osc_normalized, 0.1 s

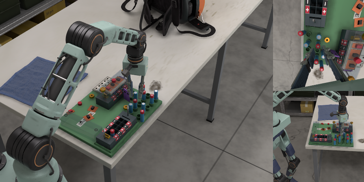R 558 256 972, 0 -1 -100, -70 72 0, 27. Base. Camera -101 -791 2066, 40 64 -66, 84 -54 0

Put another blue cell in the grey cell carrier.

[0.001, 0.001, -0.031, 0.000, 0.000, 0.000, 0.60, 0.000, 0.000, 0.000]
